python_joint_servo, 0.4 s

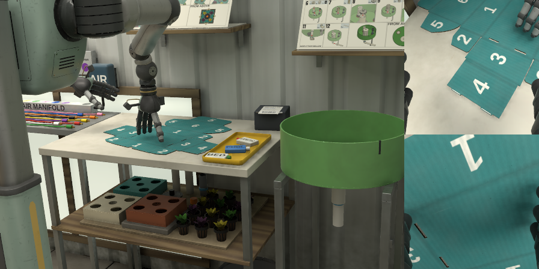R joints 92 0 -127 66 -57 15 104, 586 -23 855, -1 -1 -100, 56 83 -1, 126, tips 0 -75 145, 23 74 147, 0 74 147, -23 74 147. L joints 68 46 -83 58 -42 40 120, 694 246 944, 28 -78 -56, -96 -25 -13, 126, tips 0 76 145, 23 -74 147, 0 -74 147, -23 -74 147. Torso joints 801. Base. Camera -975 -1035 1371, 85 44 -28, 44 -89 -6
right.servo_j([1.600, 0.002, -2.211, 1.158, -0.990, 0.270, 1.820])
right.gripper.move(0.126)
right.move_thumb(0.000, -0.075, 0.145)
right.move_index(0.023, 0.074, 0.147)
right.move_middle(0.000, 0.074, 0.147)
right.move_ring(-0.023, 0.074, 0.147)
left.servo_j([1.189, 0.811, -1.450, 1.012, -0.733, 0.699, 2.095])
left.gripper.move(0.126)
left.move_thumb(0.000, 0.076, 0.145)
left.move_index(0.023, -0.074, 0.147)
left.move_middle(0.000, -0.074, 0.147)
left.move_ring(-0.023, -0.074, 0.147)
torso.move(0.801)
base.move(0.000, 0.000, 0.000)

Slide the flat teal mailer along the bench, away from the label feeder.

right.servo_j([1.549, -0.002, -2.196, 1.120, -0.994, 0.236, 1.781])
left.servo_j([1.190, 0.811, -1.451, 1.010, -0.735, 0.700, 2.095])
